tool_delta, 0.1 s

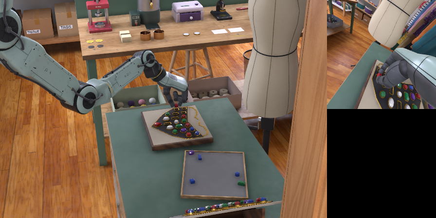R 25 931 1686, 0 99 12, 99 -2 13, 2, tips 19 41 149, 21 72 150, 8 53 84, -13 49 75. Camera 993, -1 49 87, 100 3 0

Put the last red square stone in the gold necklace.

R499501506501500502498t501503499i500497499m500500500r500500500
